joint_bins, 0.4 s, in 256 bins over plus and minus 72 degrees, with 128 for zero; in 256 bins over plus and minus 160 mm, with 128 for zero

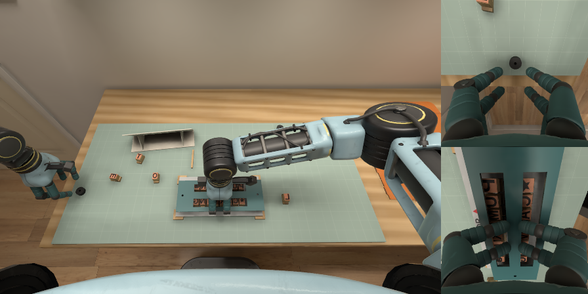R joints 73 17 -105 108 68 -77 -85, 327 4 844, 0 0 -100, -100 -1 0, 10, tips 19 -13 108, 19 13 108, -19 13 108, -19 -13 108. L joints 45 92 -72 109 82 -63 19, 353 452 864, 0 0 -100, -100 0 0, 34, tips 19 25 131, 19 -26 131, -19 -25 131, -19 25 131. Torso joints 744. Base. Head 0 57. Camera 123 2 1430, 54 0 -84, 0 -100 0

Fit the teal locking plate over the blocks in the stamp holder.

127 128 128 127 127 128 128 19 128 127 129 128 130 129 128 130 129 128 126 129 128 128 128 128 128 128 128 79 128 128 128 128 128 128 128 128 128 128 128 128 128 128 128 128 128 128
